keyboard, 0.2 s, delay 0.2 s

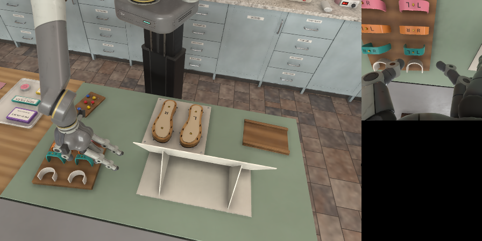R -305 747 470, 0 100 1, 100 0 -10, 76, tips 0 -53 176, 30 124 157, 0 46 178, -30 123 158. Base. Camera 847, 4 75 66, 100 -6 0

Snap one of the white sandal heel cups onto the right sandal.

> a8 f8 s16 x3 ring 0 -1 0
